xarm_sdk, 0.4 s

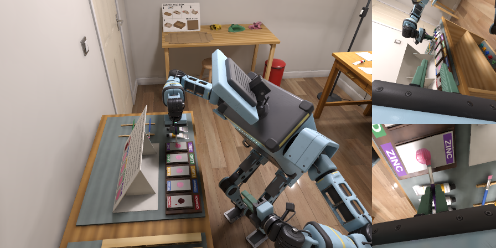R 375 -330 88, -9 -16 -98, 87 -49 0, 8. L 416 231 192, -13 -97 -21, -12 22 -97, 28. Base. Camera 887 565 972, -42 -65 -63, -83 55 -1
right.set_servo_cartesian([375.3, -329.7, 88.1, 179.8, 10.8, 60.6])
right.set_gripper_position(63)
left.set_servo_cartesian([416.3, 230.8, 192.0, -102.1, -8.4, 174.0])
left.set_gripper_position(217)
base.move(0.0, 0.0, 0.0)

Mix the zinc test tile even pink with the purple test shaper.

right.set_servo_cartesian([371.4, -308.1, 87.9, 179.8, 10.8, 60.7])
right.set_gripper_position(54)
left.set_servo_cartesian([416.2, 230.8, 192.0, -102.1, -8.4, 174.0])
